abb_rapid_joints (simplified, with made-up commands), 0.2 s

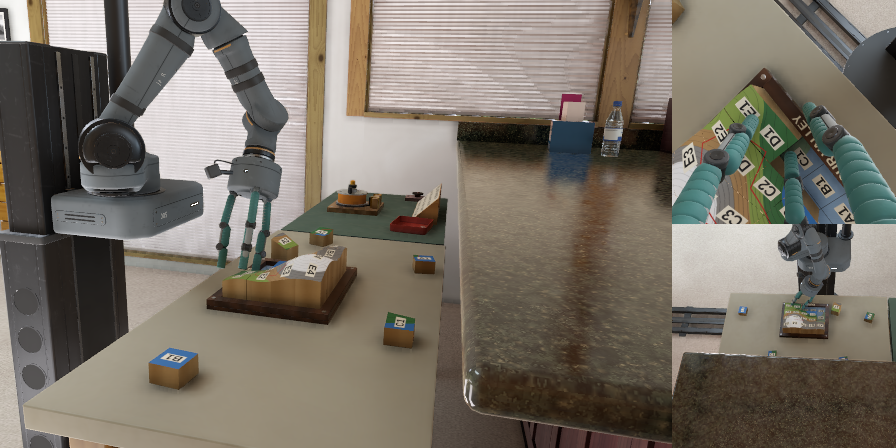R joints 63 -102 24 129 -41 55 -44, 354 -85 59, 0 -42 -91, -100 0 0, 60. Torso joints 677. Base. Camera 726 -951 361, -21 95 -23, 97 22 4
MoveAbsJ [63.1,-101.9,23.7,128.5,-41.0,55.3,-44.3], v10, fine, tool0;
g_MoveTo 60.1;
Set_torso [677.3];
Set_base [0.0,0.0,0.0];

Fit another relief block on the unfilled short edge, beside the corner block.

MoveAbsJ [61.4,-100.5,20.3,128.2,-39.8,58.6,-49.4], v100, fine, tool0;
